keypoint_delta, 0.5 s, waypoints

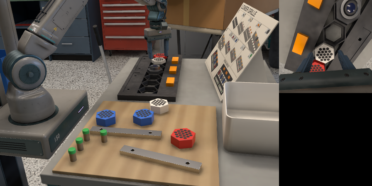R 66 390 1291, 1 100 0, -94 1 -35, 65. Camera 1276, -2 41 91, 100 5 0

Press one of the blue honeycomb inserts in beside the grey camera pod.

R475480315497501515500500487
